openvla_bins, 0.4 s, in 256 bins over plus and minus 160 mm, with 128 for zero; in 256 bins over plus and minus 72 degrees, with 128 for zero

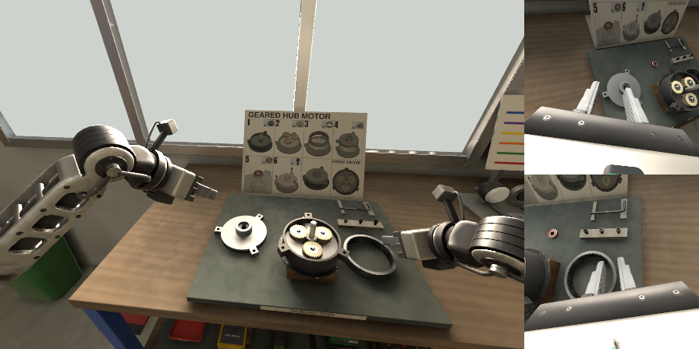R 301 149 470, -10 27 96, 99 -7 12, 22. L -132 36 463, 39 30 87, 84 28 -47, 44. Base. Camera 441, 0 -86 -51

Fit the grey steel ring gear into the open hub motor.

130 133 130 128 128 128 52 128 128 128 128 128 128 101 128 128 128
